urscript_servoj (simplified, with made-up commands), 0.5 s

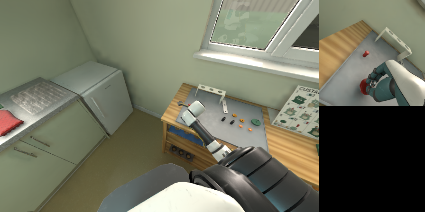R joints -6 32 107 -1 -81 63, 389 -458 906, 0 -1 -100, 59 -81 0, 4, tips 15 37 124, 24 55 126, 6 56 125, -10 40 60, -21 39 54. Torso joints 441. Base. Head -25 48. Camera 62 -39 1542, 61 -28 -74, -42 -91 0
servoj([-0.1026, 0.5586, 1.8602, -0.0185, -1.4136, 1.0969])
rq_move(245)
set_thumb([0.015, 0.037, 0.124])
set_index([0.024, 0.055, 0.126])
set_middle([0.006, 0.056, 0.125])
set_ring([-0.010, 0.040, 0.060])
set_little([-0.021, 0.039, 0.054])
set_torso([0.441])
set_base([0.000, 0.000, 0.0000])
set_head([-0.4379, 0.8365])

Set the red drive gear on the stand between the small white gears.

servoj([-0.0996, 0.6352, 1.9118, 0.0516, -1.4671, 1.1202])
rq_move(255)
set_thumb([0.016, 0.046, 0.121])
set_index([0.023, 0.049, 0.124])
set_middle([0.006, 0.050, 0.123])
set_ring([-0.010, 0.041, 0.056])
set_little([-0.021, 0.041, 0.052])
set_base([0.000, 0.000, 0.0003])
